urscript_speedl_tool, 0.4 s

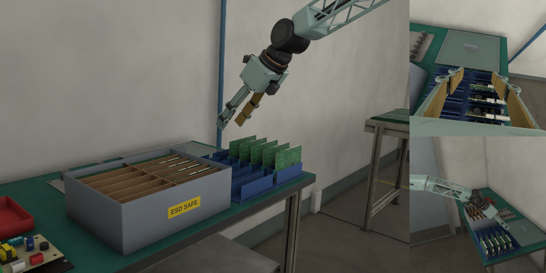R 97 241 1197, -43 81 40, 69 0 73, 87. Base. Camera 1160, 1 24 97, 100 -2 0

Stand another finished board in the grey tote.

speedl(in_tool([-0.020, 0.169, 0.021, -0.01, -0.06, 0.01]), a=5)
rq_move(130)
set_base([0.000, 0.000, 0.000])
